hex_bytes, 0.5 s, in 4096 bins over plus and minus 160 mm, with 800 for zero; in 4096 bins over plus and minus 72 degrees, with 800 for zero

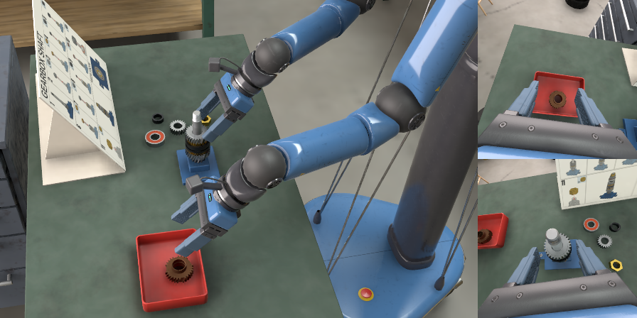R -48 1021 1082, -64 74 -19, -29 0 96, 67. L -80 999 757, -66 74 -10, -15 0 99, 68. Base. Camera 1155, 2 72 69, 100 -3 0

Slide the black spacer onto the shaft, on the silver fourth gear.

772A7D6D97CB80483F80D80080080080080080046A800800800
